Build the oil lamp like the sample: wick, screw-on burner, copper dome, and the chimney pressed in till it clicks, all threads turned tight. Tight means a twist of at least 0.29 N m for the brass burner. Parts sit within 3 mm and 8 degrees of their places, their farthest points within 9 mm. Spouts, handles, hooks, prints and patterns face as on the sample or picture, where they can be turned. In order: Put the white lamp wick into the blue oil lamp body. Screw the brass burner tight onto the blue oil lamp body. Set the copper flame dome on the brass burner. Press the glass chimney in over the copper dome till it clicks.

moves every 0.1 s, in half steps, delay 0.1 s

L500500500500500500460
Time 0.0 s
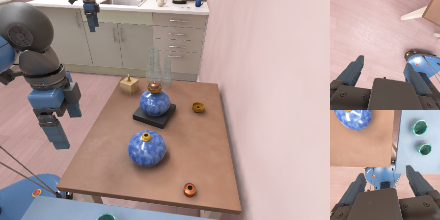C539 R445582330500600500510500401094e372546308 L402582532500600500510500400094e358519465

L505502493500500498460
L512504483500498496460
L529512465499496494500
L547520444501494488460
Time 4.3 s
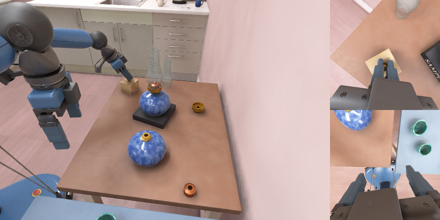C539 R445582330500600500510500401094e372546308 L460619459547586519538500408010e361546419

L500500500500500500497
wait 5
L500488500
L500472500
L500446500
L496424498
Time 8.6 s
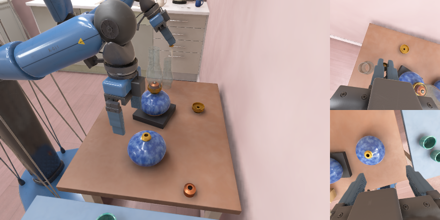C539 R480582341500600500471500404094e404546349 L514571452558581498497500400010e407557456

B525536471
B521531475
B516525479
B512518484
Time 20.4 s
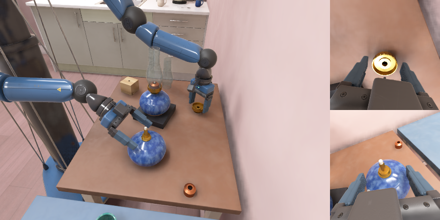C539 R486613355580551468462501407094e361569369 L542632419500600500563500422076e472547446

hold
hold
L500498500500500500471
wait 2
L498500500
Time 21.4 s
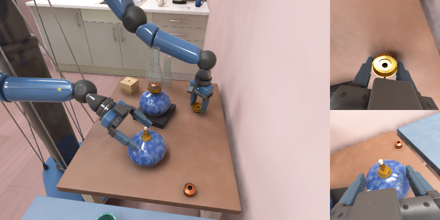C539 R486613355580551468462501407094e361569369 L542633419500600500563500422054e472547446

hold
L500500500500500500490
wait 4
L500490500
L502476498498498500500
L515456485496492502500
L525440468496484504500
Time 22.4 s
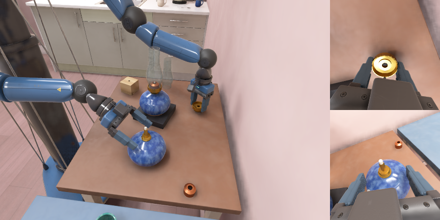C539 R486613355580551468462501407094e361569369 L543631419500600500563500422054e471548446

L527430441496476504500
L521432420496468504500
L504434409498464502500
L484436407500466500500
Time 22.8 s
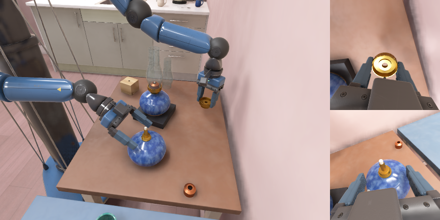C539 R486613355580551468462500407094e361569369 L548617407497600497576500435054e478539440

L462442409502466500500
L446448415502466500500
L433456422504468498500
L425458426504470498500
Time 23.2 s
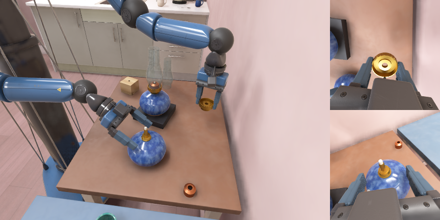C539 R486613355580551468462501407094e361569369 L540604387499600497590500457054e474539431

L417464431504468500500
L412468436502468500500
L406476440502468500500
L403482445502466502500
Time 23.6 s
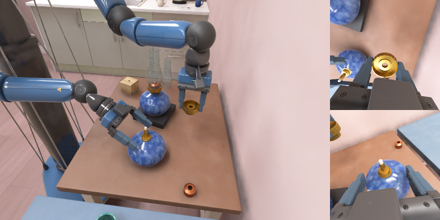C539 R486613355580551468462501407094e361569369 L522596371501600500598499480054e463544425

L399490449500464502500
L400500455500466500500
L412510462500470500500
L431514470498474502500
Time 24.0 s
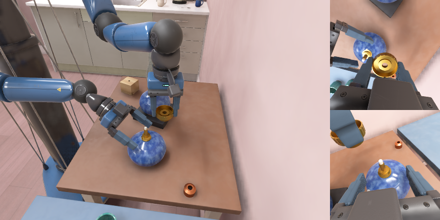C539 R486613355580551468462501407094e361569369 L500594360501600500600499506054e452549422

L452514480498482502500
L473510488500490500500
L487504493
hold
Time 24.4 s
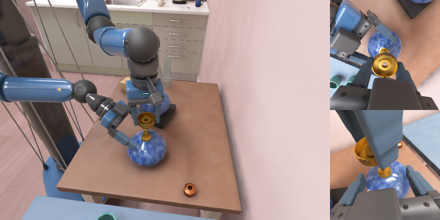C539 R486613355580551468462501407094e361569369 L489596355500600500598500521054e446551421

L500500500
hold
hold
R502500500 L502504500
R502502500 L502512500
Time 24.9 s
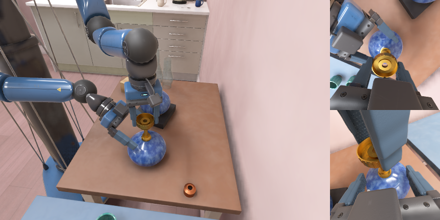C539 R486613355580551468462501407094e361569369 L488597355500600500598500521054e446551421

R502506500 L500522500
R500506500 L500532500
R500506500 L500534500
R500508500 L500530500
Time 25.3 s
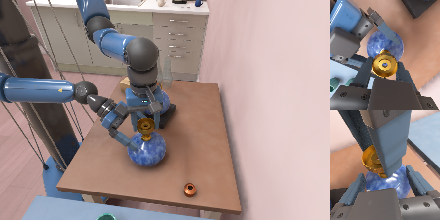C539 R486614355580551468462501407094e361569369 L488603354500600500598500521054e446551421

R500508500 L500524502
R498506500 L500520502
R500506500 L498516500
R500508500 L498512500
